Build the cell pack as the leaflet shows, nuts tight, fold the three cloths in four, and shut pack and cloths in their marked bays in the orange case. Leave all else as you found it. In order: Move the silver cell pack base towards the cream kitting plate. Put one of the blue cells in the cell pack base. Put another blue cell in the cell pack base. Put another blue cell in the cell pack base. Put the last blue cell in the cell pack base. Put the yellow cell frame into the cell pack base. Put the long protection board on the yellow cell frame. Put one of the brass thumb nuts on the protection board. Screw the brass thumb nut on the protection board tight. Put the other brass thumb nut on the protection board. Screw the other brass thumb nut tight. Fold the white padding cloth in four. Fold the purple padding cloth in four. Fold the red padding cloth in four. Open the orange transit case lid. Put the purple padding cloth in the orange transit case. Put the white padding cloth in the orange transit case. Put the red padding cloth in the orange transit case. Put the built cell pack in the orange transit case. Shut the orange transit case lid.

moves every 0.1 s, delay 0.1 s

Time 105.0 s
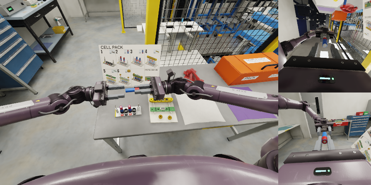C553 R497597327401500490490500599017e620565282 L487597326599500510490500599041e378556262 E494553

L514499500
L511500500
L507500499e506499509
L504499499
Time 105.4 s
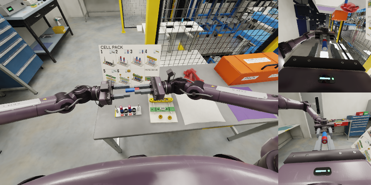C553 R497597327401500490490500599017e620565282 L493597327599500510490500599041e380557265 E494553

hold
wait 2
L500500499500500500460
hold
hold
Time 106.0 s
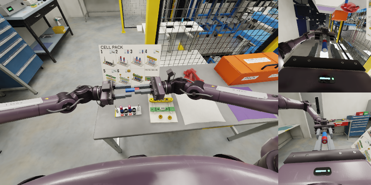C553 R497597327401500490490500599017e620565282 L494597327599500511489500599041e381556267 E494553

hold
hold
hold
hold
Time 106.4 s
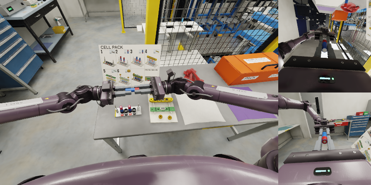C553 R497597327401500490490500599017e620565281 L494597327599500511489500599017e380556267 E494553

hold
hold
hold
R500499499500500500523
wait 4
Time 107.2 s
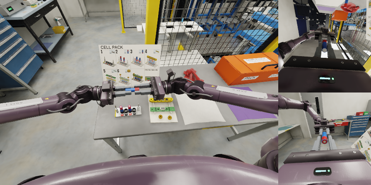C553 R497597327401500490490500599039e620565282 L494597327599500511489500599017e380556267 E494553

hold
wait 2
R502500499
R506500499
R511499500
